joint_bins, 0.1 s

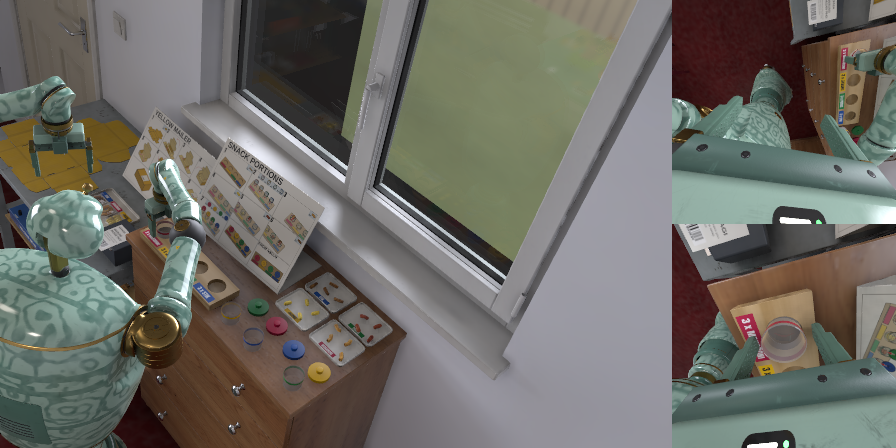R joints 105 -12 -107 37 -103 103 -47, 585 40 995, -1 0 -100, 89 -47 0, 75. L joints 159 37 -102 96 -92 140 -133, 339 175 1331, 0 0 -100, 61 -79 0, 110. Torso joints 312. Base. Camera -742 -743 2404, 74 15 -65, 32 -93 16

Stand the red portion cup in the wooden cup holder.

129 129 128 130 128 128 129 177 128 128 128 128 128 128 128 255 128 128 128 128
